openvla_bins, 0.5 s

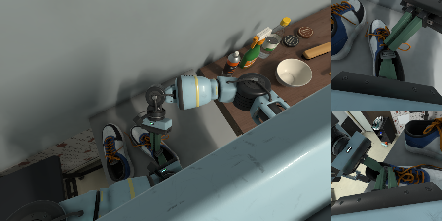R -40 142 618, -3 95 31, -87 -18 46, 8. L -18 186 633, -22 -33 92, 88 -48 4, 0. Base. Camera 744, -11 -33 -94

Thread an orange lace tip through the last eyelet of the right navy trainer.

128 133 129 128 128 128 21 128 128 128 128 128 128 1 128 128 128
